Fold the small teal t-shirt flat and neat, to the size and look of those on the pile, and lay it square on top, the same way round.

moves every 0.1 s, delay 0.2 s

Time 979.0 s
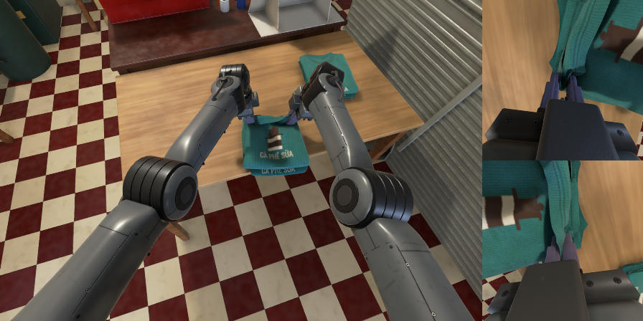C562 R543658375475596512492485599007e554588280 L509658377523596516508514401016e468587285 E505562

Le499505499
Re502495502 L500500501501500500505
L500500501502500500500
L501499502503500500510
L501500503503500500500
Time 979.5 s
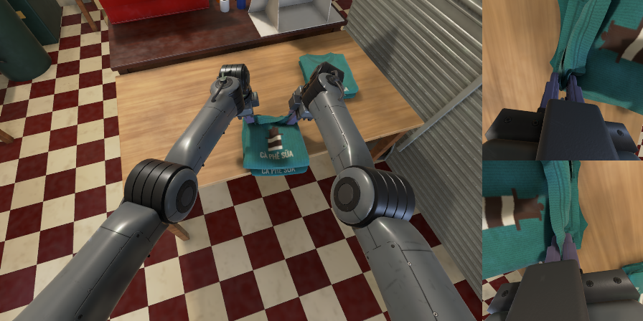C562 R543658375475596512492485599007e554587280 L509658378523596517508516402017e469591284 E505562

L500499503503500500506
L500499504504500500500
L501500504505500501506
L502500504505500501500
L502499505504500500500
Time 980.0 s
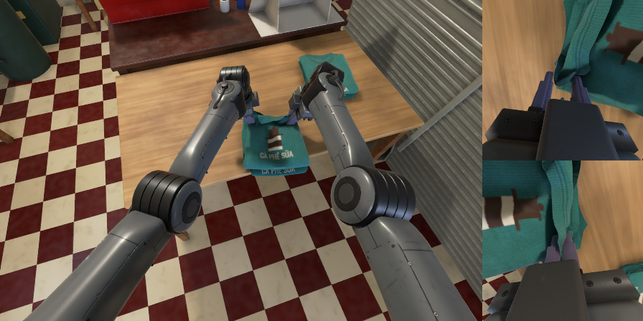C562 R543658375475596512492485599007e554587280 L509658380522595524508523403038e470597281 E505562

L501499506504500500500
L500499506504500500503
L501500506504500500500
L501499506505500501500
L501499507505500501500
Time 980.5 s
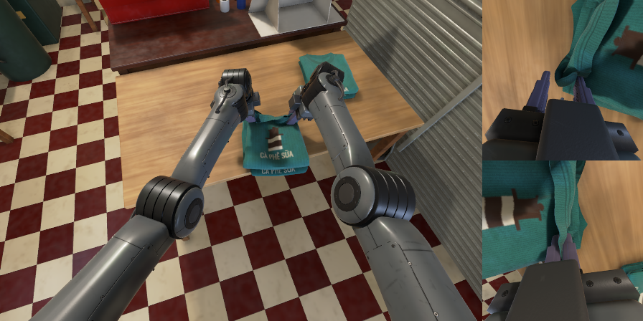C562 R543658375475596512492485599007e554587280 L510657383522592531508530405042e470598280 E505562

L502500507505500500500
L502499508505500500500
L502499508504500500503
L502499508504500500500
L502499508504500500500
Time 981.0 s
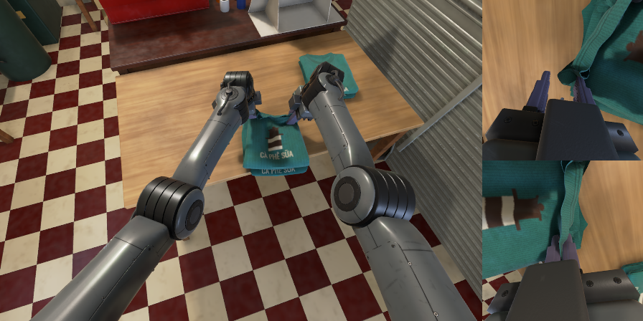C562 R543658375475596512492485599007e554587280 L511657387521589540508539408041e470598280 E505562

L502500507504500501500
L501499506503500501500
L501499504502500500500
L501500503
hold
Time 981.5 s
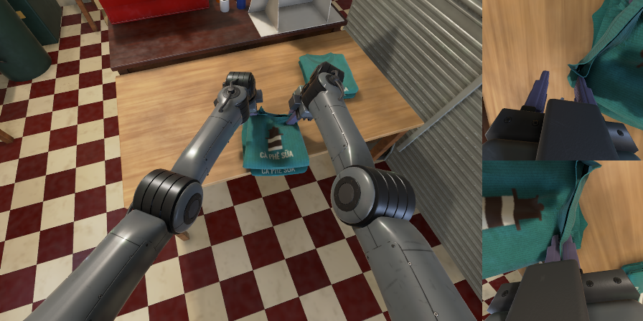C562 R543658375475596512492485599007e554587280 L512656391520587545507545411045e470594282 E505562

hold
hold
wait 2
L499500500
L498500500
L496500499
